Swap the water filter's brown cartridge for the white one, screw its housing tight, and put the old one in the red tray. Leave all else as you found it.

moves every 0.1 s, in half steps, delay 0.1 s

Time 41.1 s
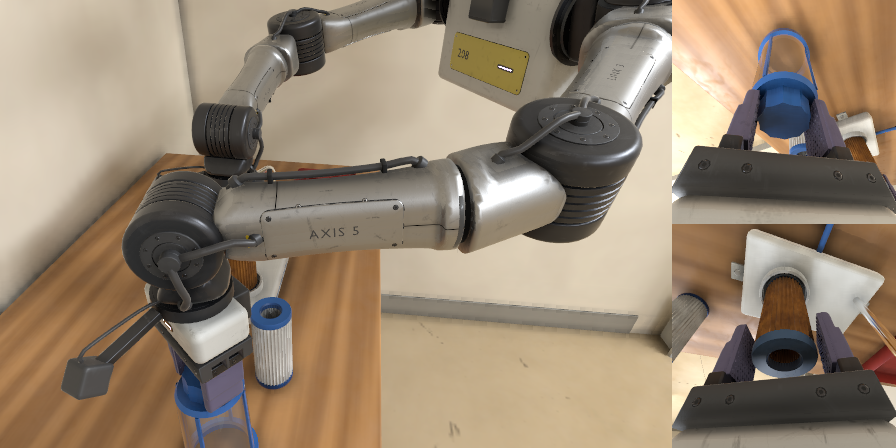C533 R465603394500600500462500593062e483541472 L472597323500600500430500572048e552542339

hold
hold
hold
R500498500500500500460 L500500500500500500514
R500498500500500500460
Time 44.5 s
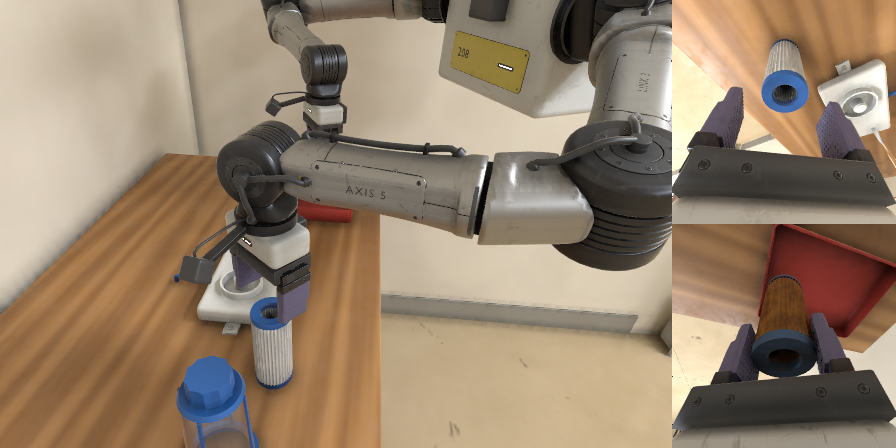C533 R496596471500600500462500593053e470536544 L483596355500600500430500572077e562544333

R506506574
R504502546
R503500520
hold
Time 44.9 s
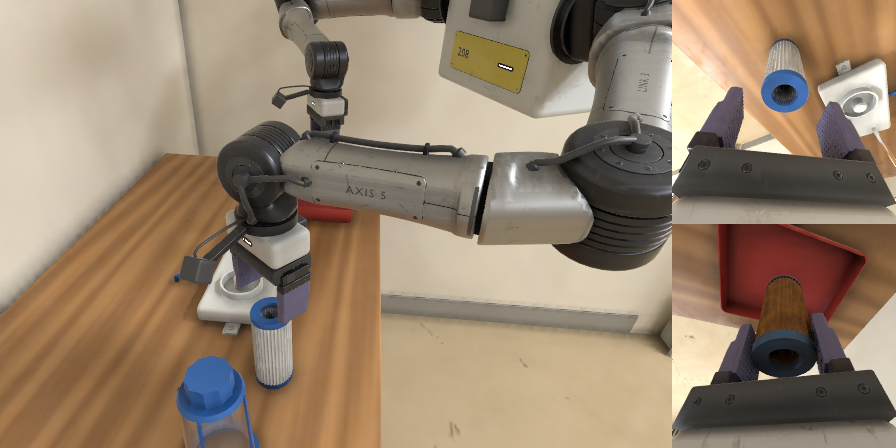C533 R497597484500600500462500593053e476535561 L484596355500600500430500572077e562544333

hold
hold
L500514502
L500532502
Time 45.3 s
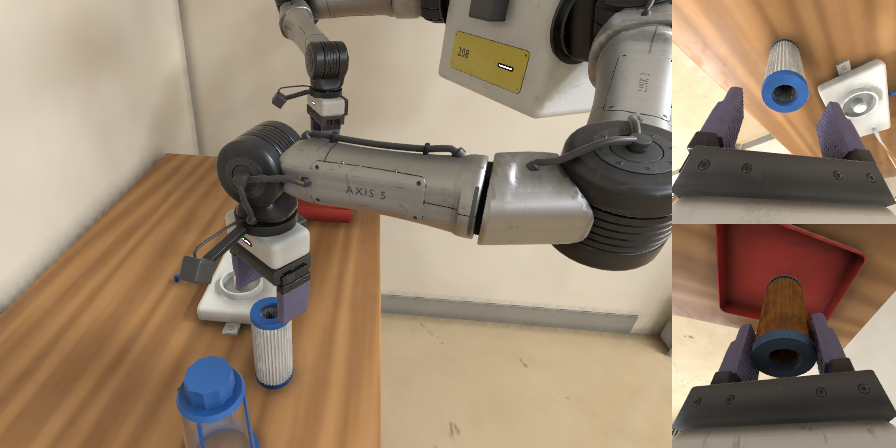C533 R497597485500600500462500593053e477535562 L483596355500600500430500572077e562544333

L500550502
L498558500500500500482
L500552500
L500536500
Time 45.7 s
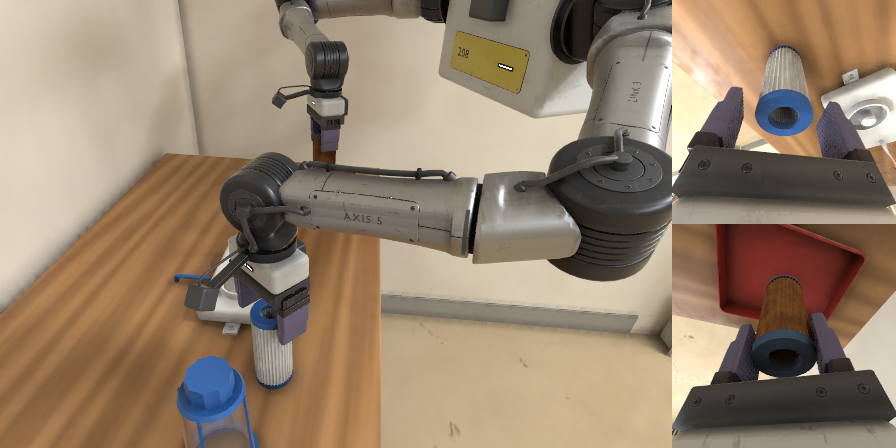C533 R497597485500600500462500593053e476535562 L483606355500600500430500572077e562548335

L500518500
hold
L498500500
L500500500500500500460
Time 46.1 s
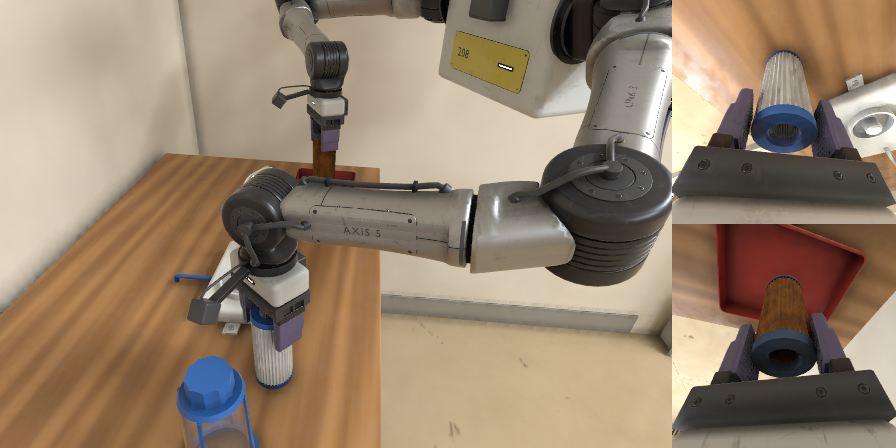C533 R497597484500600500462500593053e476535562 L483610355500600500430500572059e562551336

L500500500500500500460
L500500500500500500490
L500500500500500500490
L500500500500500500490
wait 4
L500476500e499482494
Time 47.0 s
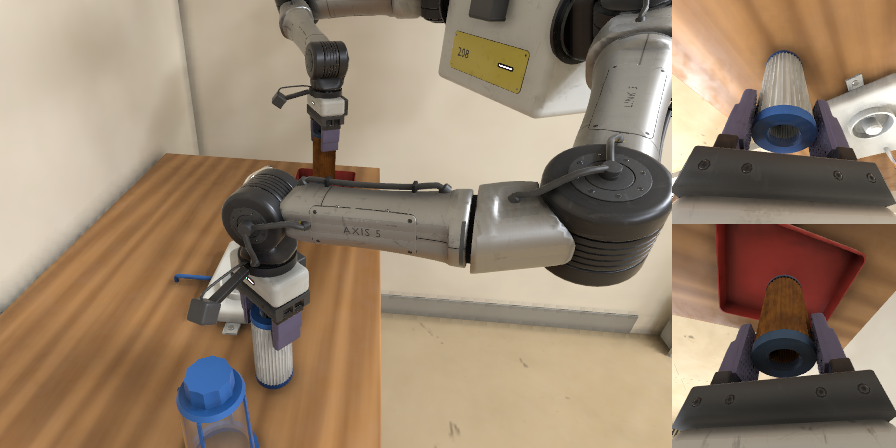C533 R497597484500600500462500593053e476535562 L483610355500600500430500572053e562551336

L498452502
L490432515
R498500500 L482430535
L470444565
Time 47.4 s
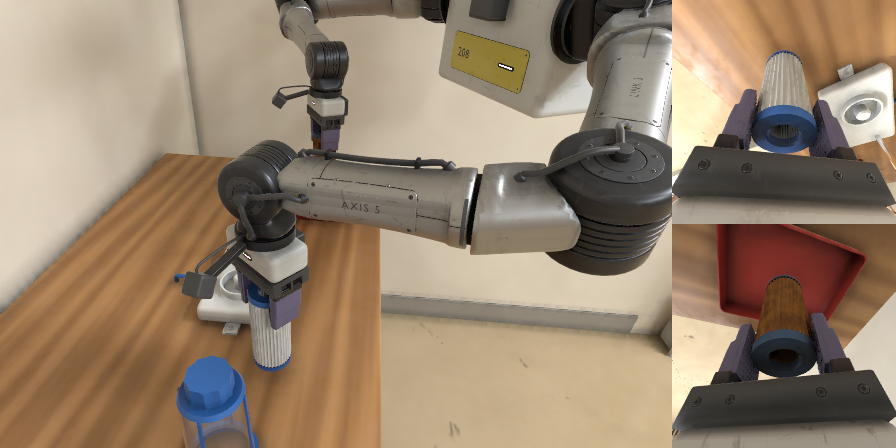C533 R497597484500600500462500593053e476535562 L482600357500600500430500572053e561547335

L461468588
L455488603e436500547
L453498603e433500554
L455502599
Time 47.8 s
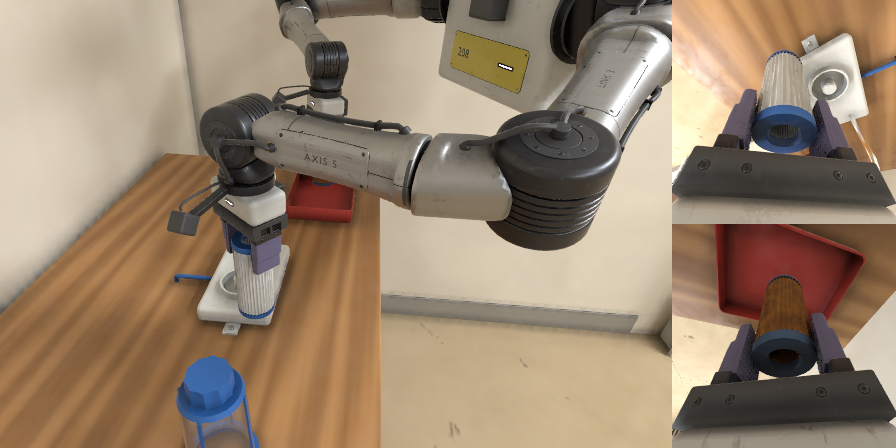C533 R497597485500600500462500593053e477535562 L475594373500600500430500572053e550545341

L460504590
L469502571
L480502549
L491500523
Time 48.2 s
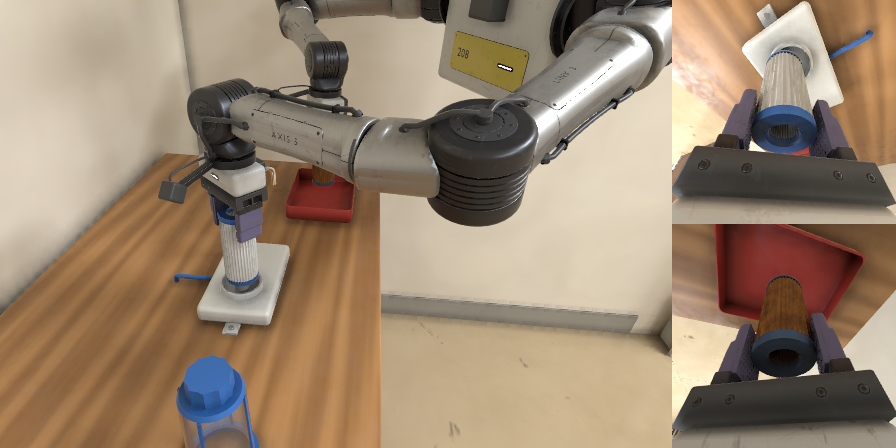C533 R497597485500600500462500593053e477535562 L466595392500600500430500572053e538546352

hold
hold
hold
hold
L498510500
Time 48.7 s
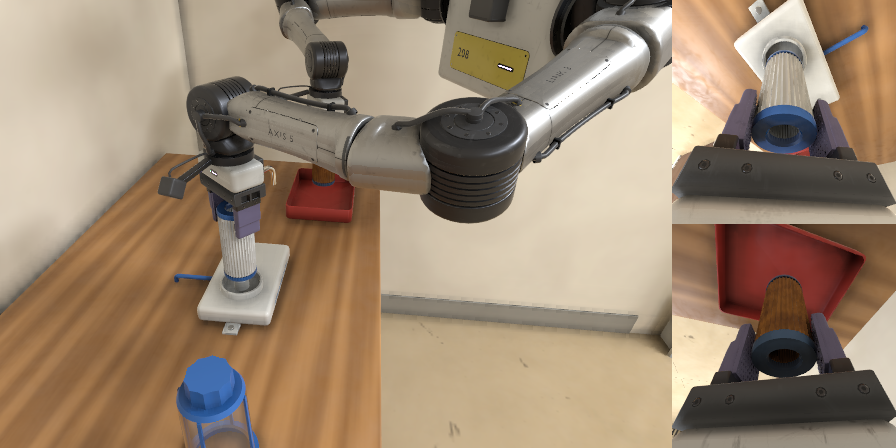C533 R497597485500600500462500593053e477535562 L465595394500600500430500572053e537547355

L498522500
L500530500
L500530500
L500526498
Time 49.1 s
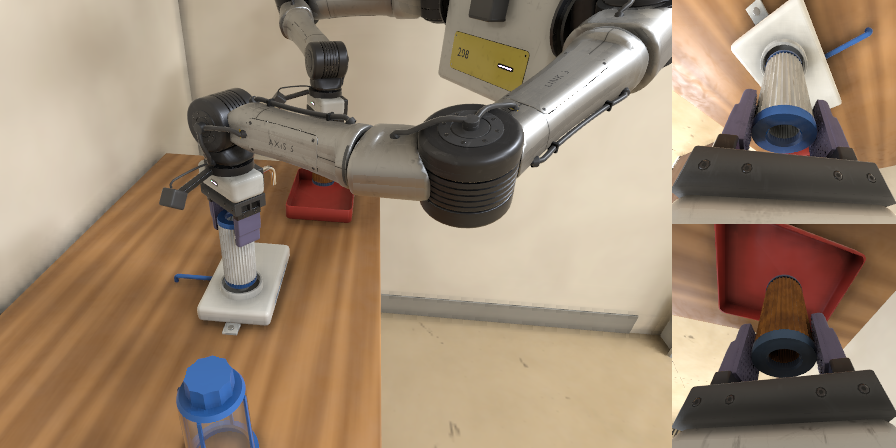C533 R497597485500600500462500593053e477535562 L465598394500600500430500572053e537548355

L500520500
L500510500
hold
hold
L500504500500500500512
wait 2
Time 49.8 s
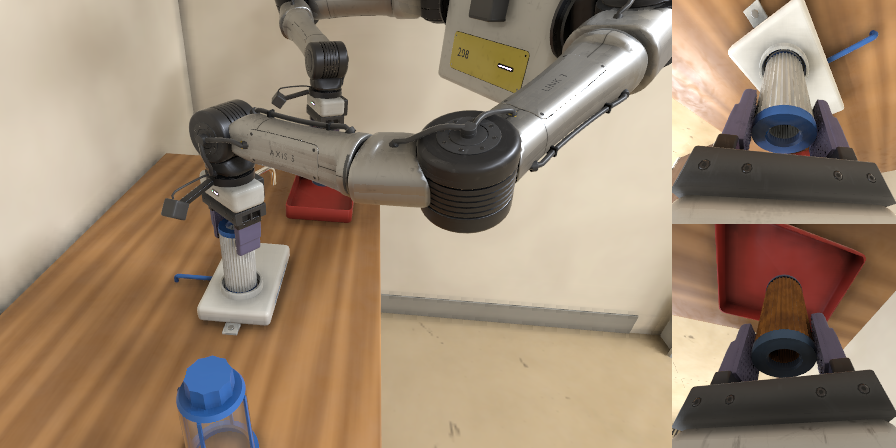C533 R497597485500600500462500593053e477535562 L465602394500600500431500572053e537550356

hold
hold
hold
L500488500500500500508
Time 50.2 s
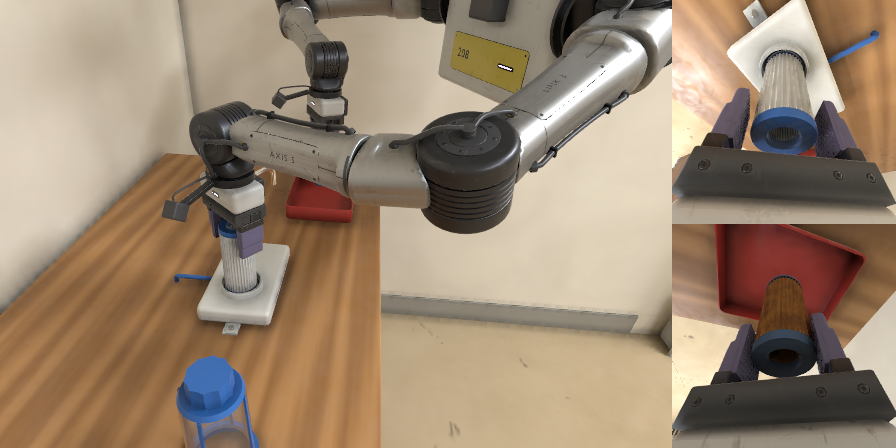C533 R497597485500600500462500593053e477535562 L465603394500600500431500572065e537551356

L500468500
L500448498500498500500
L499438492500494500500e500466486
L500442474500490500500e505464479
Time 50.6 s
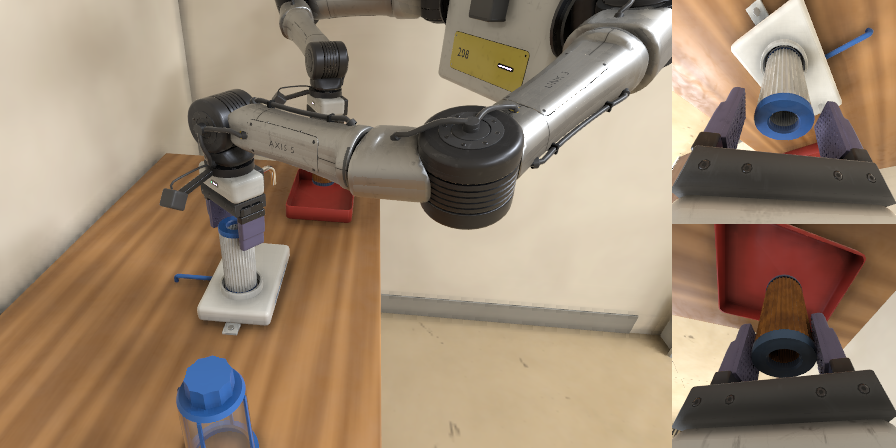C533 R497597485500600500462500593053e477535562 L465597394500600500430500572073e537548355

L504458443500482500500
L507476416500478500500
L509490400500476500500
L508498396500476500500
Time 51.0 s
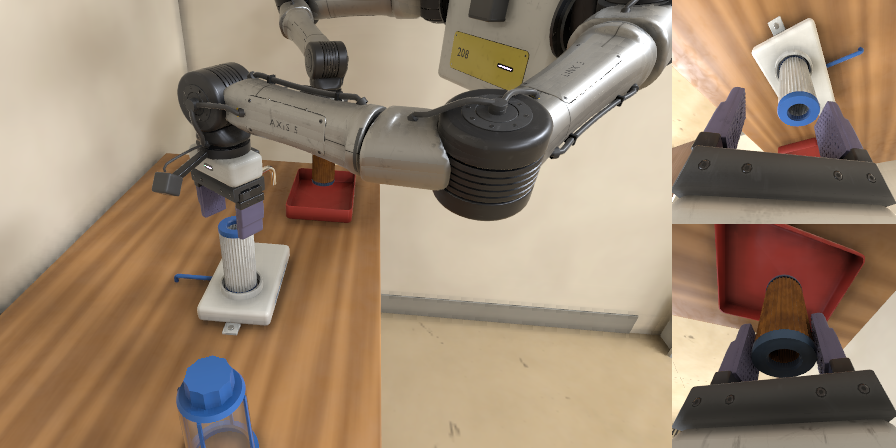C533 R497597485500600500462500593053e477535562 L466588386500600500424500565073e540543349

L506500394500474500500
L506502394500474500500
L508500394500476500500e527490474
L508500396500476500500e523484477
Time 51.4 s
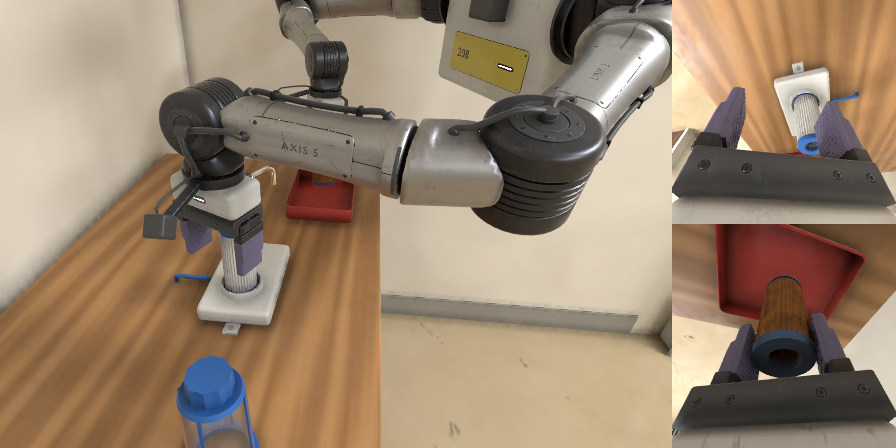C533 R497597485500600500462500593053e477535562 L468588364500600500413500550073e548542342

L508500394500476500500
L508500394498476500500
L508500394498476500500
L506500408500480500500
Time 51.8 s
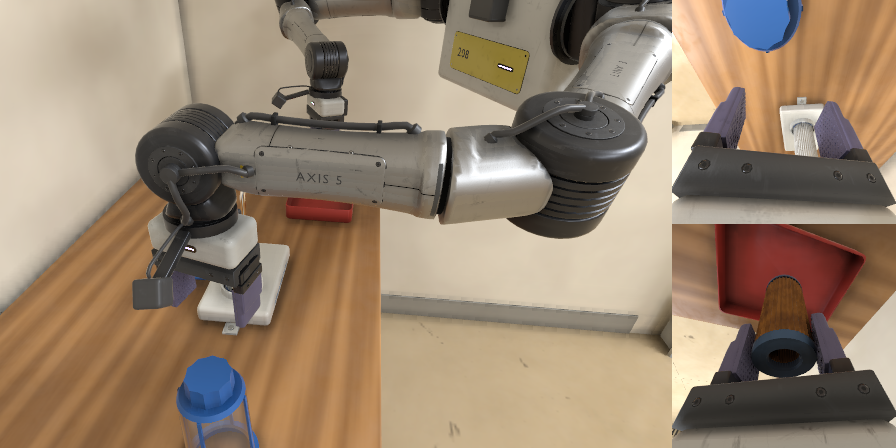C533 R497597485500600500462500593053e477535562 L470588342500600501406500534073e552540338

L504500429500484500500
L502498457
L502500482
hold
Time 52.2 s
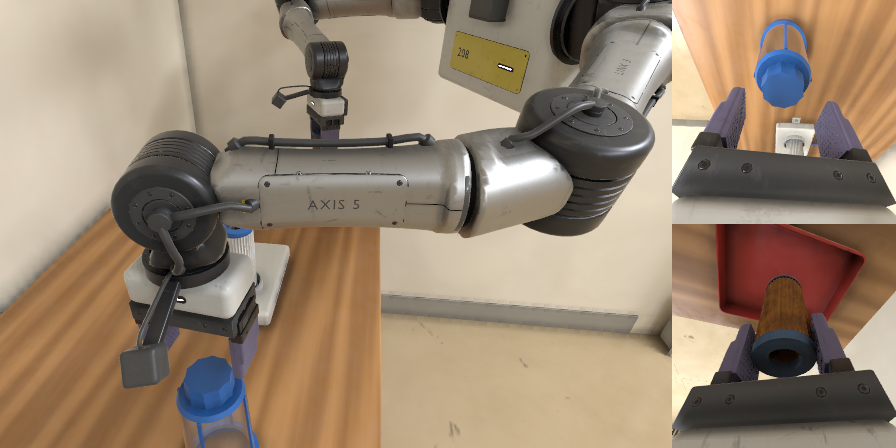C533 R497597485500600500462500593053e477535562 L472588324500600501402500521073e552539338

hold
hold
L500512500500490500500
L500524500500482500500
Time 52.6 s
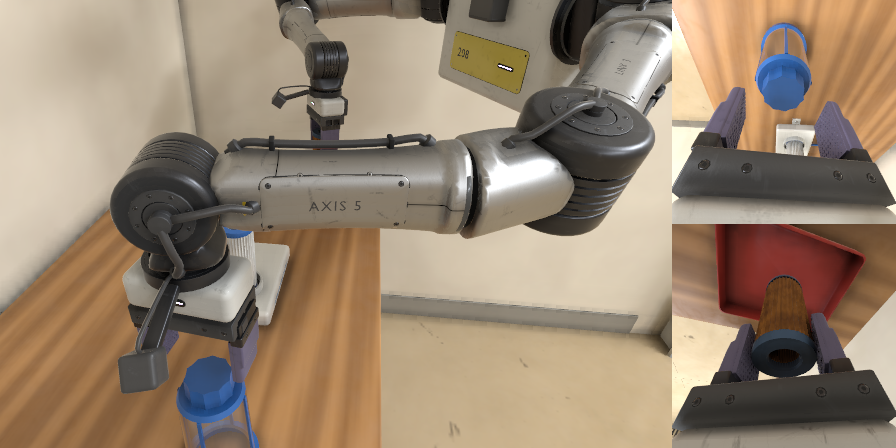C533 R497597485500600500462500593053e477535562 L472588323500600500402500520073e552539338

L500538500500476500500
L500544500500474500481
L500540502500474500500
L500528502500478500500
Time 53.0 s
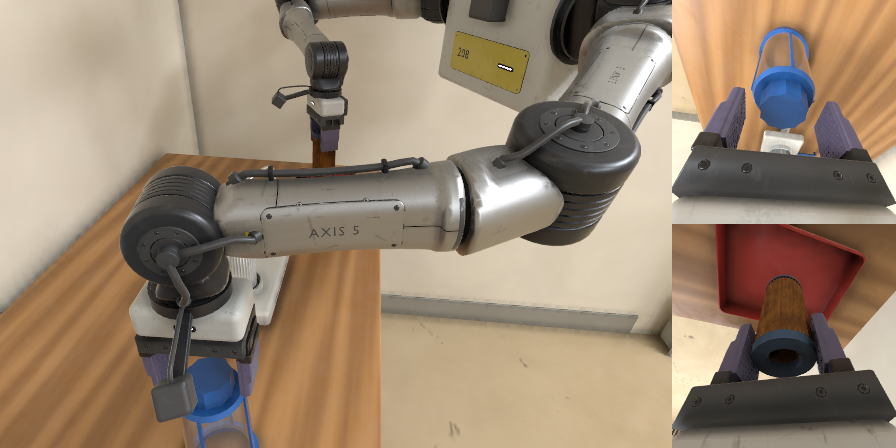C533 R497597485500600500462500593053e477535562 L472595323500600500400500505073e552542339

hold
L500504498500496500500
hold
L500500500500500500460
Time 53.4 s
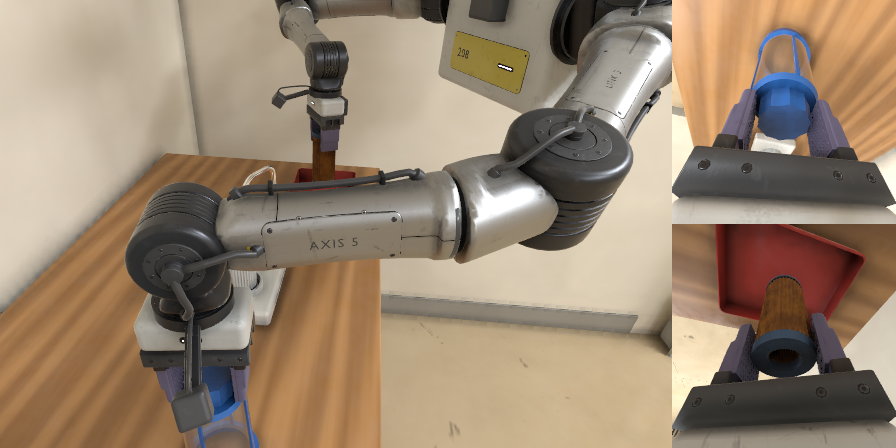C533 R497597485500600500462500593053e477535562 L472598323500600500400500495054e551544340

L500500500500500500460
L500500500500500500490
L500500500500500500490
L500500500498500500490
hold
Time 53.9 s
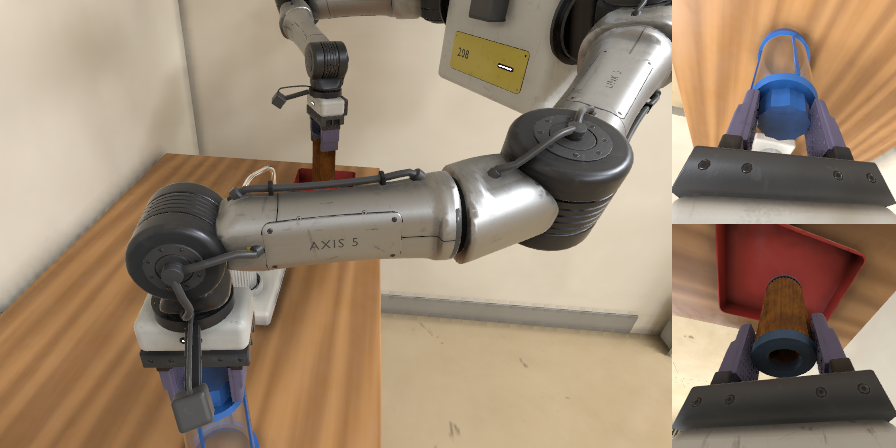C533 R497597485500600500462500593053e477535562 L472598323500600500400500495049e551544340

L500500500500500500500
hold
hold
hold
hold
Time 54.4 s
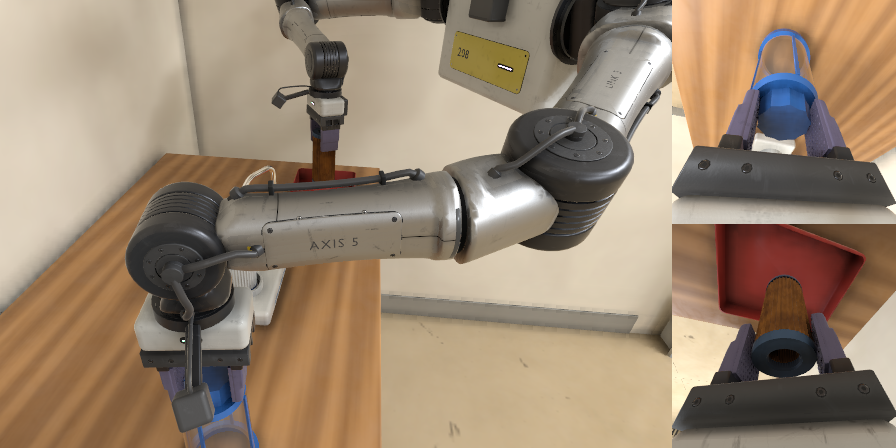C533 R497597485500600500462500593053e477535562 L472598323500600500400500494049e551544340

L500476500
L500450500e503472490
L498418500500498500500e502454486
L498396502500494500500
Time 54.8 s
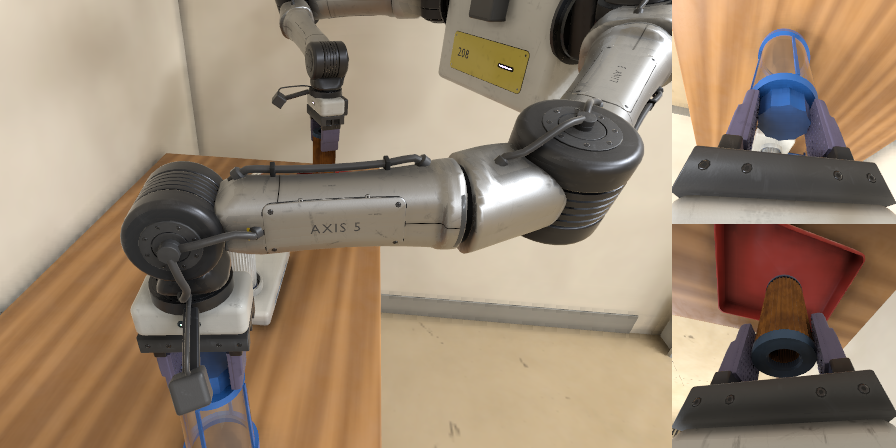C533 R497597485500600500462500593053e477535562 L472592323500600500400500494049e552542339

L497386510500488500500
L497388521500482500500
L495398541500480500500
L494408559500478500500
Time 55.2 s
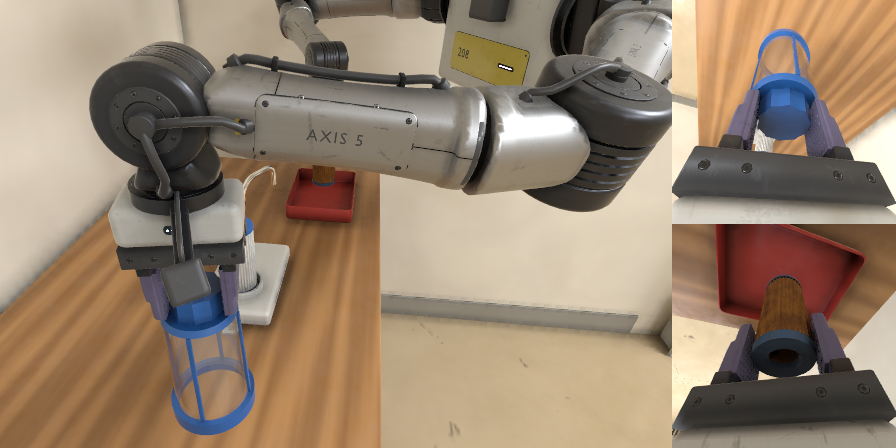C533 R497597485500600500462500593053e477535562 L472572325500600500401500486049e552532337

L493428580500478500500
L493450596500478500500e485484510
L492474608500478500500e480496515
L491490612502478500500e476504519
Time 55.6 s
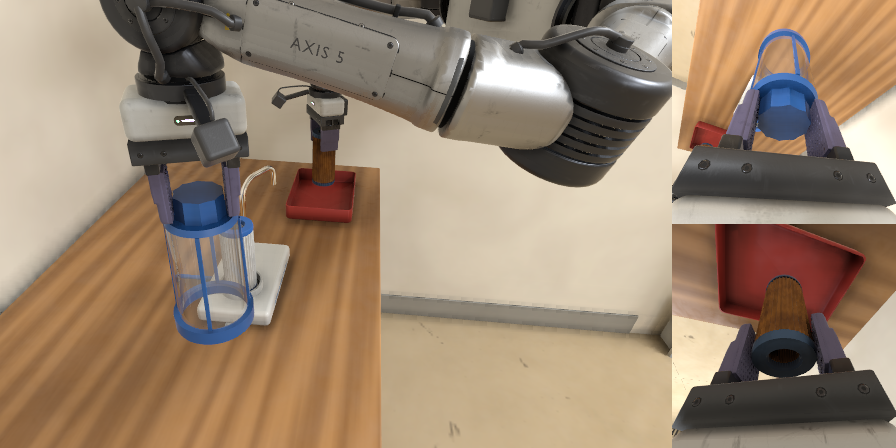C533 R497597485500600500462500593053e477535562 L470555344500600499405500469049e550527338

L491502614502478500500e469506524
L491504612500478500500
L491504612500478500500
L491504612502478500500
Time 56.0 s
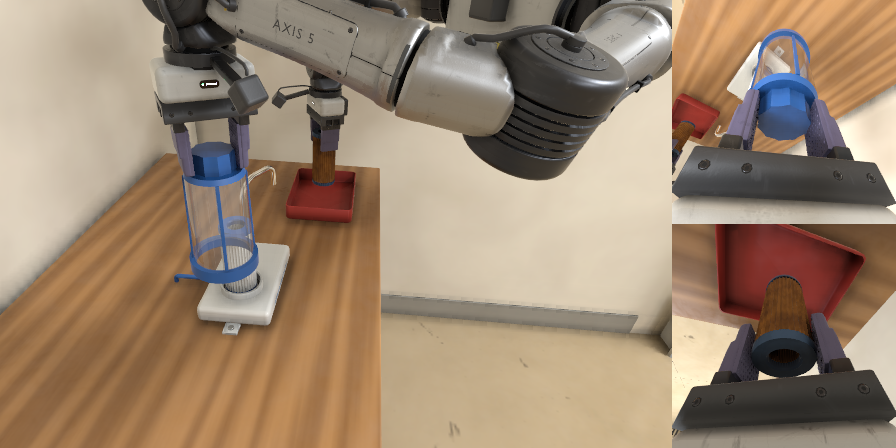C533 R497597485500600500462500593053e477535562 L468555368500600499411500454049e544528342

L493504610502478500500
L493504600500480500500
L494502577500486500500
L495502551500492500500
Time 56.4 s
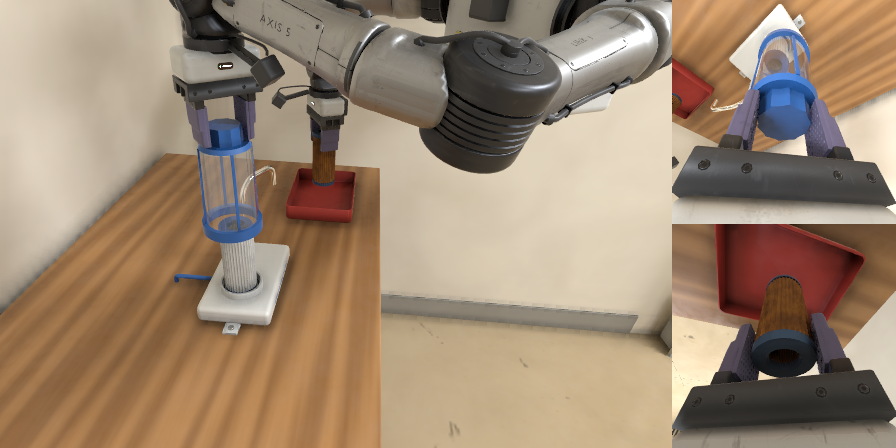C533 R497597485500600500462500593053e477535562 L466556390500600500419500441049e536530351

L497500525500496500500
hold
hold
hold
L500516500e502502498
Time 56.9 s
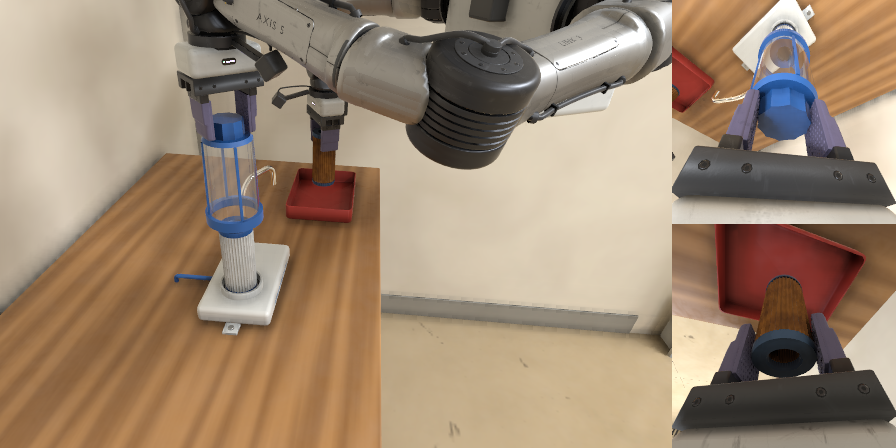C533 R497597485500600500462500593053e477535562 L465557394500600500421500439049e533531354

L500536500e505510495
L500556500
L500566500
L500570500
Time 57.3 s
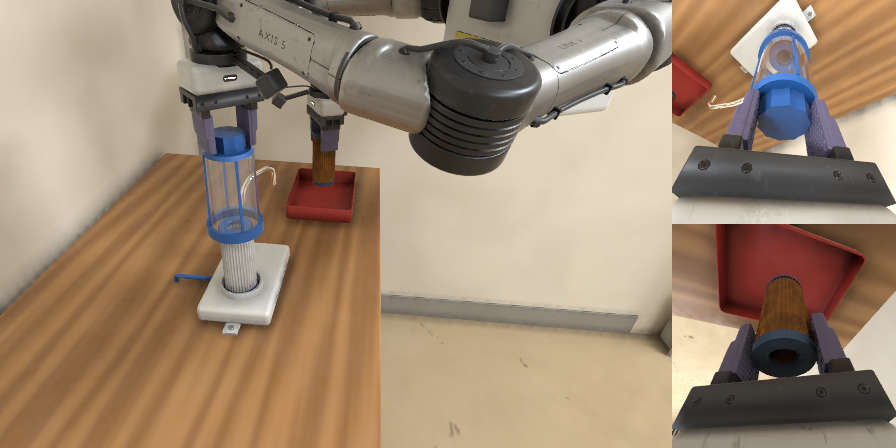C533 R497597485500600500462500593053e477535562 L465563394500600500421500439049e534533354

L500570498
L500568498
L500566500
L500552500
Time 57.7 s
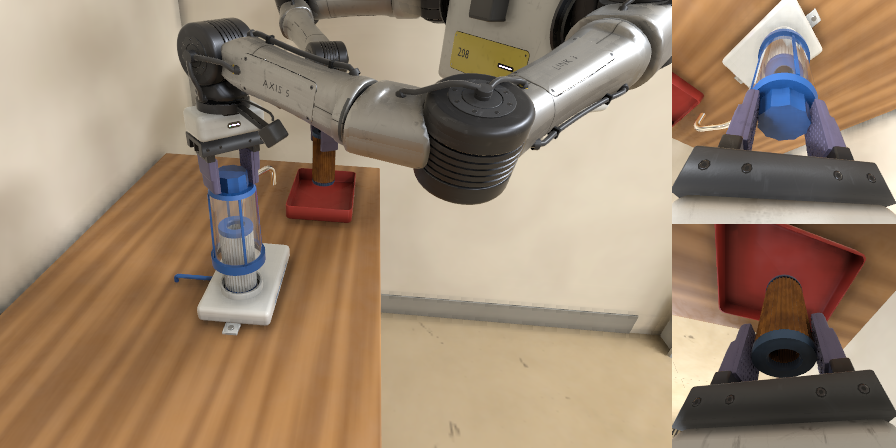C533 R497597485500600500462500593053e477535562 L465578394500600500421500439049e536542354

L500538500
L500526500
L498518500500508500500
L498510500500546500500e500494498
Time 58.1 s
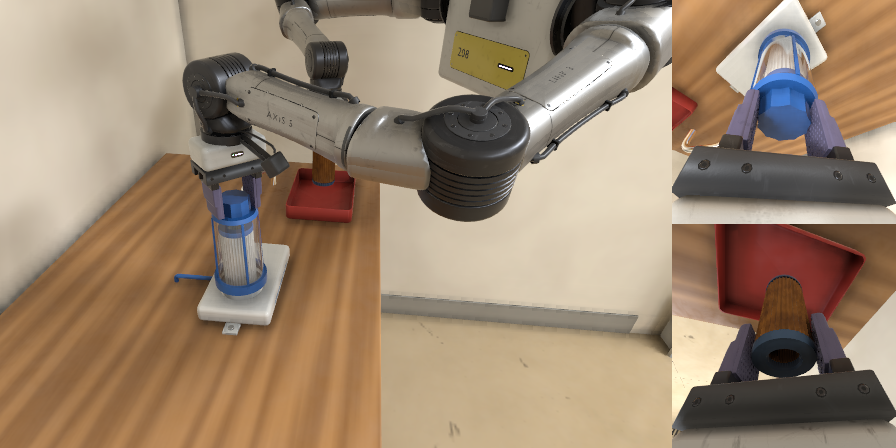C533 R497597485500600500462500593053e477535562 L465588394500600500421500439049e536546355

L500502500500588500500e499484494
L500502500500610500500
L500502500500616500500
L500502500500616500500
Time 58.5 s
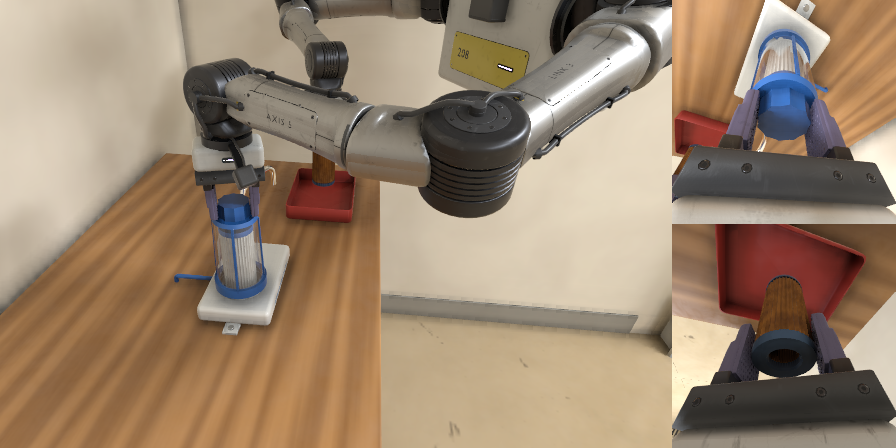C533 R497597485500600500462500593053e477535562 L465589394500600500401500487049e536544354

L500502500500616500500e499484496
L500502500500614500500
L500502500500614500500
L500502500500616500500
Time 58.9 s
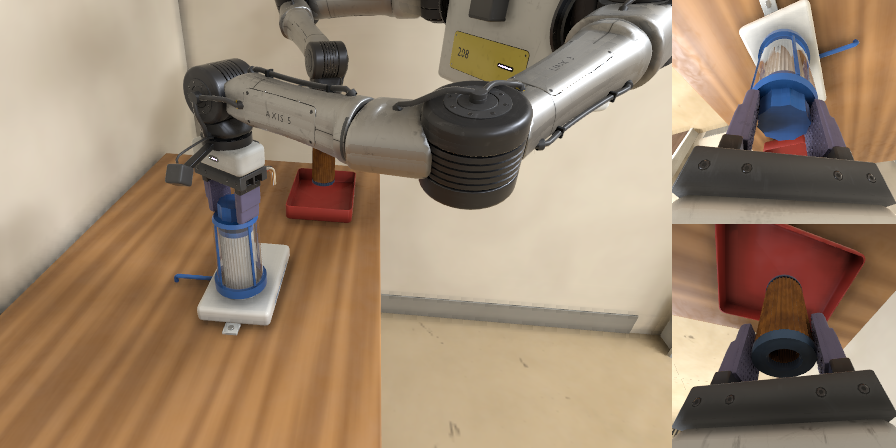C533 R497597485500600500462500593053e477535562 L465589394500600500424500565049e536542353

L500502500500616500500e496484499
L500502500500616500500
L500502500500614500500
L500502500500614500500
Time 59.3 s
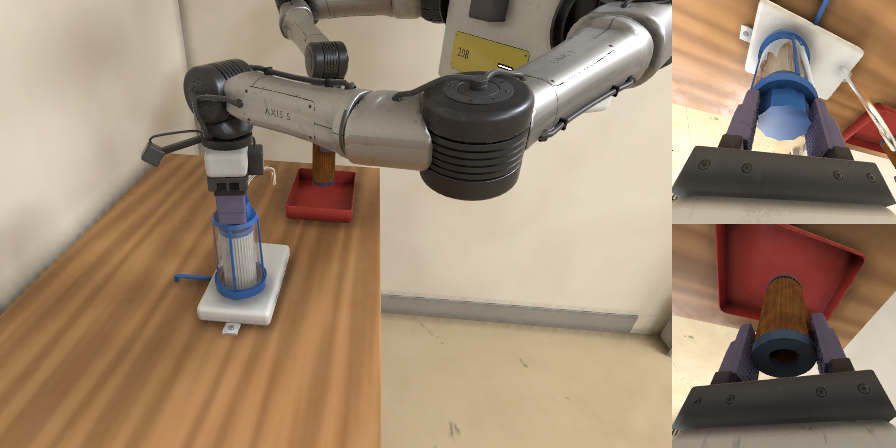C533 R497597485500600500462500593053e477535562 L465589394500600500498500600049e536539353

L500502500500616500500
L500502500500616500500e500490498
L500502500500616500500
L500502500500616500500
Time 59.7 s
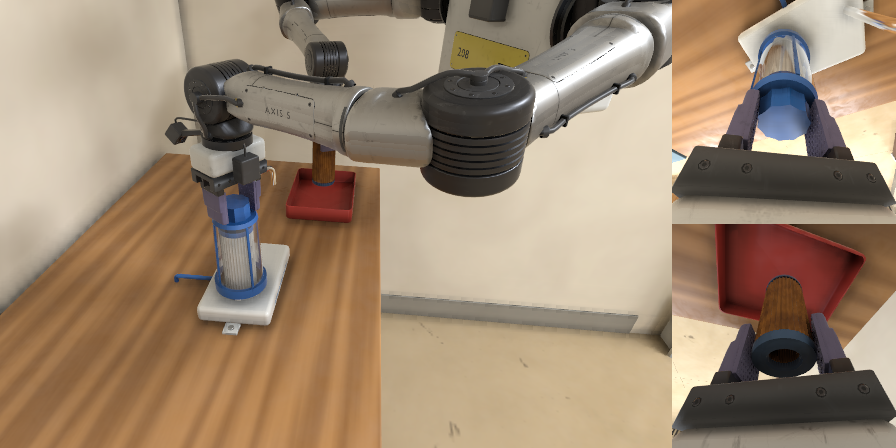C533 R497597485500600500462500593053e477535562 L465589394500600500572500569049e535538353

L500502500500616500500
L500502500500616500500e496486501
L500502500500616500500
L500502498500616500500
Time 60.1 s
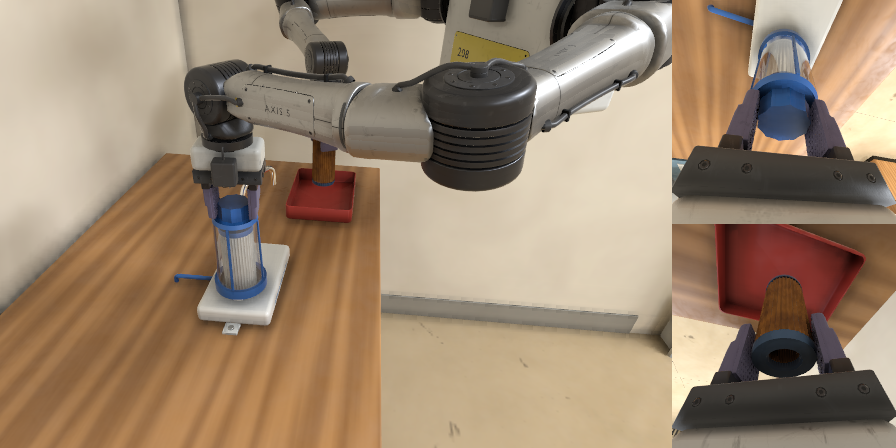C533 R497597485500600500462500593053e477535562 L465589394500600500600500492049e535536353

L500502500500614500500
L500502500500614500500
L500502500500616500500e498492500
L500502500500616500500
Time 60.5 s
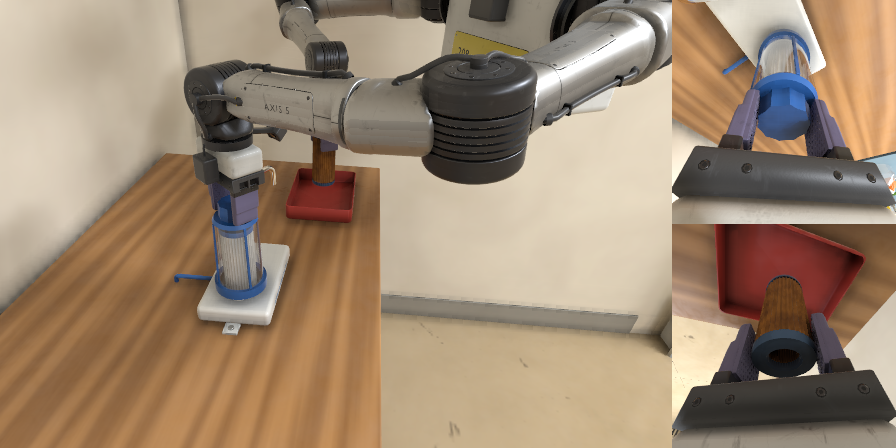C533 R497597485500600500462500593053e477535562 L465589394500600500561500421049e535535352

L500502500500608500510
L500502500500572500509
L500502500500530500500
L500502500500508500500
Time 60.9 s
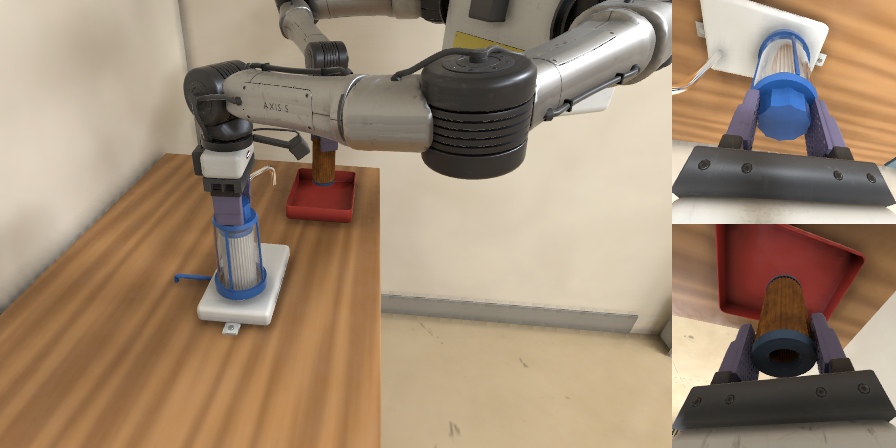C533 R497597485500600500462500593053e477535562 L465589394500600500494500400049e535534352

hold
hold
hold
hold
L498500500500452500500e500496500
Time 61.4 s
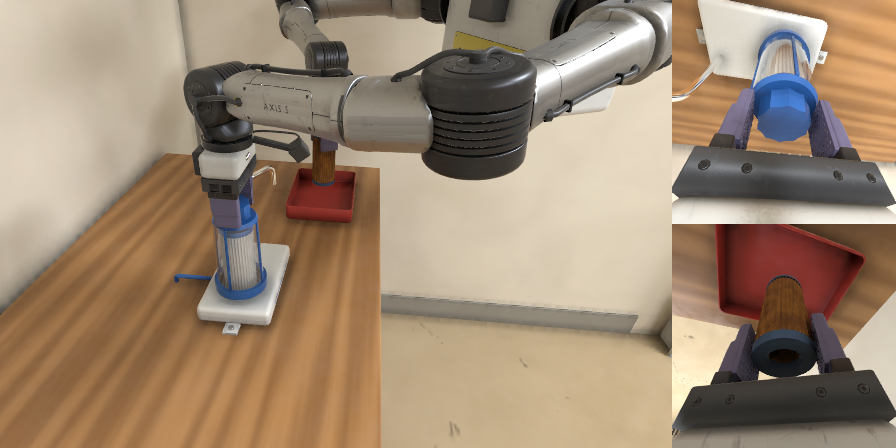C533 R497597485500600500462500593053e477535562 L465590394500600500490500400058e535534353

L498500500500406500500
L500498500498386500500
L500500500500386500500
L500500500500386500500e502506500
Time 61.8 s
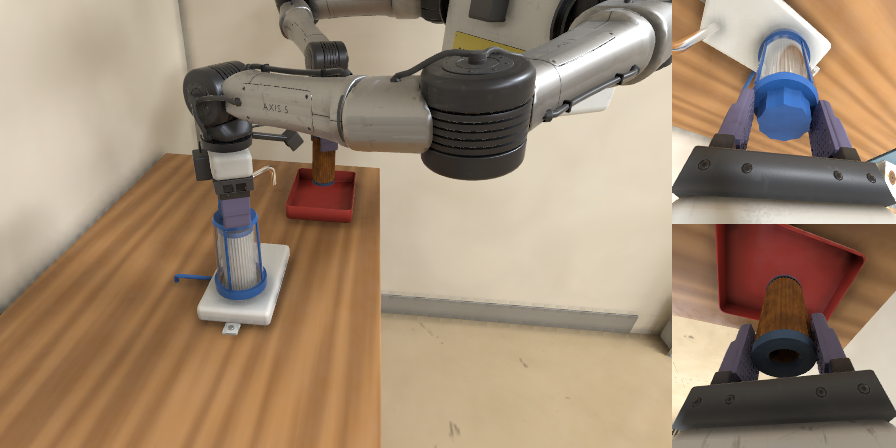C533 R497597485500600500462500593053e477535562 L465589394500600500542500409058e535534353

L500500500500384500500
L500500500500384500500
L500502500500384500500e500504500
L500500500500384500500
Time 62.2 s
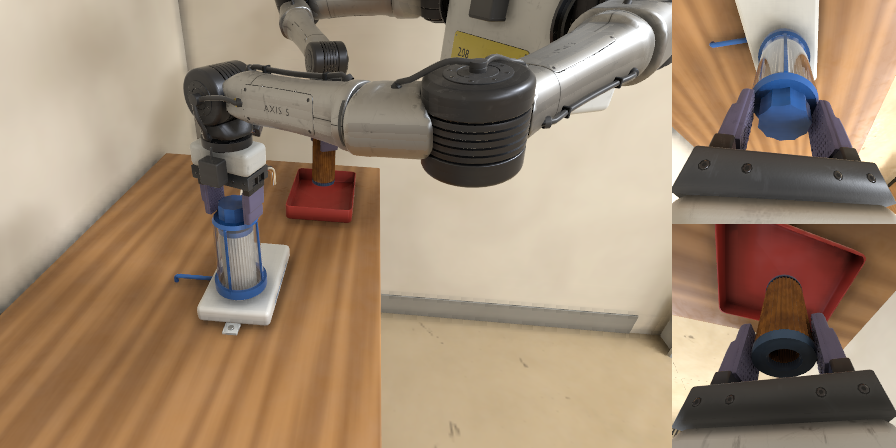C533 R497597485500600500462500593053e477535562 L465589394500600500592500461058e535536353

L500498500500384500500
L500498500500386500500
L500500500500386500500e500508502
L500500500500384500500
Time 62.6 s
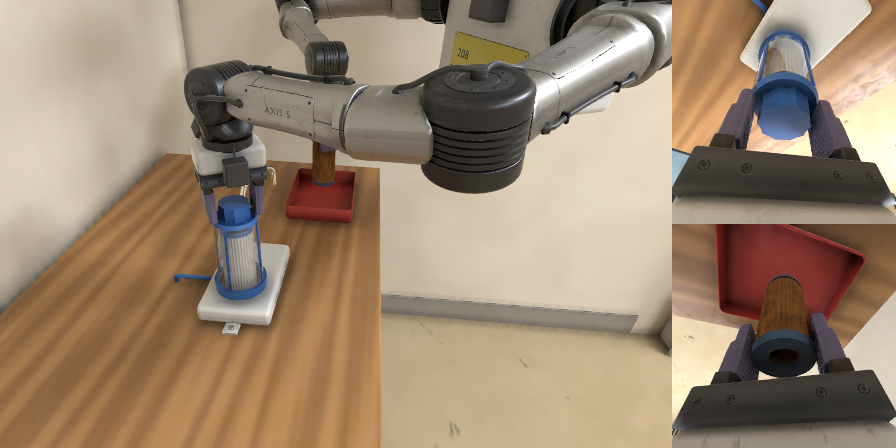C533 R497597485500600500462500593053e477535562 L465589394500600500586500551058e535538353

L500500500500384500500
L500500500500384500500e498506502
L500500502500384500500
L500500500500384500500
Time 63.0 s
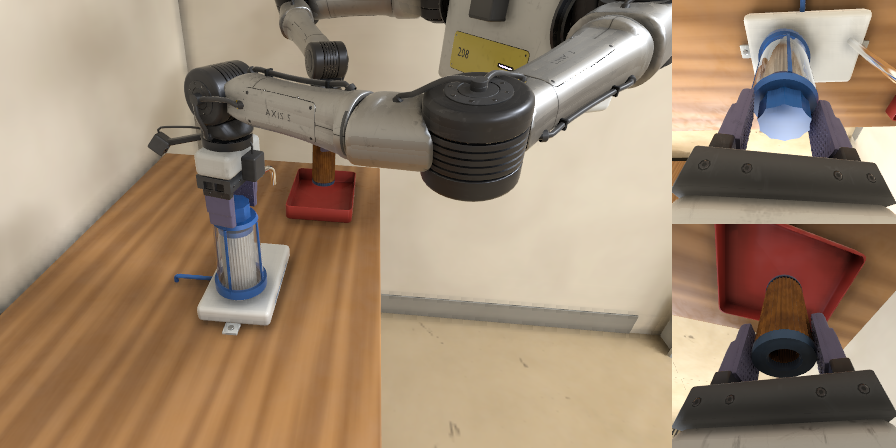C533 R497597485500600500462500593053e477535562 L465589394500600500519500598058e536539353

L500500500500384500500e502510502
L500500500500386500500
L500500500500384500500
L500502500500384500500e500510502
